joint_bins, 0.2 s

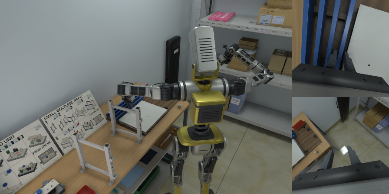R joints 77 66 -51 111 -98 87 22, 489 -283 1179, 52 19 -84, 34 -94 0, 44. L joints 75 65 -105 70 -79 53 -38, 468 457 850, 13 -11 -99, -63 -77 0, 22. Torso joints 484. Base. Camera -1044 420 1943, 83 -5 -55, -9 -100 -3

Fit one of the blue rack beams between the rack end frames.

128 128 128 128 128 128 128 102 128 128 128 127 128 128 128 51 128 128 128 128
